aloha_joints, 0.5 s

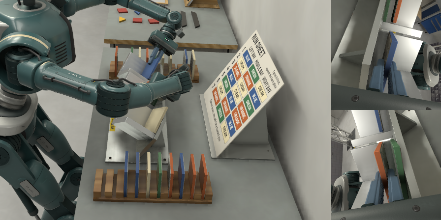R joints 91 34 -102 85 -32 66 -43, 434 -23 152, -40 71 -58, 82 0 -57, 9. L joints 89 53 -101 81 146 -85 125, 438 196 149, -40 -71 -58, -82 0 57, 9. Torso joints 380. Base. Camera 376 -1442 982, 6 84 -54, 100 -3 7
[1.555, 0.924, -1.755, 1.417, 2.550, -1.475, 2.174, 0.08, 1.583, 0.593, -1.786, 1.490, -0.563, 1.147, -0.755, 0.09, 0.380, 0.000, 0.000, 0.000]

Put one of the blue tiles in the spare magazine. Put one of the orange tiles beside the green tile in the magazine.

[1.551, 0.924, -1.756, 1.420, 2.548, -1.469, 2.172, 0.22, 1.588, 0.591, -1.802, 1.489, -0.552, 1.140, -0.767, 0.22, 0.382, 0.000, 0.000, 0.000]
